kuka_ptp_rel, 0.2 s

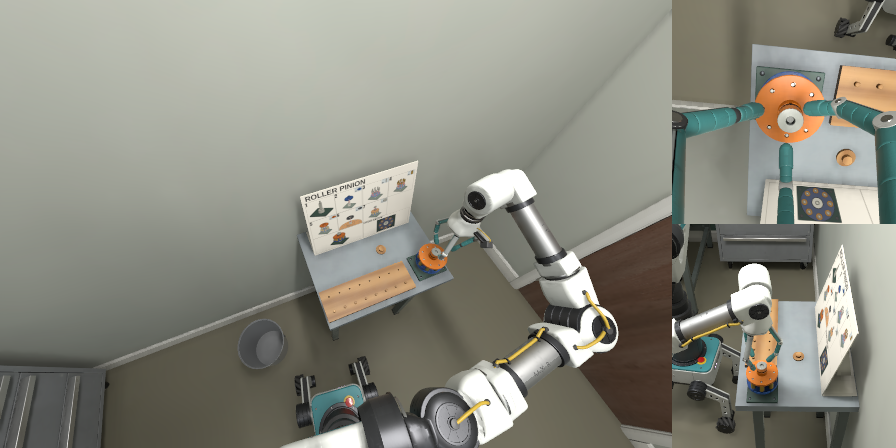R joints 98 81 -66 97 -88 113 123, 466 -460 954, -1 0 -100, 29 96 0, 46, tips 0 -30 199, 26 14 200, -24 17 199. Torso joints 218. Base. Camera 195 -27 1723, 50 -12 -86, -24 -97 -1

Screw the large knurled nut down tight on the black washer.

PTP_REL {A1 5.53, A2 0.65, A3 -4.54, A4 -1.02, A5 0.46, A6 1.06, A7 -1.40}
GRIP(68.9)
SET_thumb({thumb_x 0.0, thumb_y -5.5, thumb_z -0.7})
SET_index({index_x 3.9, index_y 2.6, index_z 0.0})
SET_middle({middle_x -5.0, middle_y 1.5, middle_z 0.0})
SET_torso({t1 1.6})
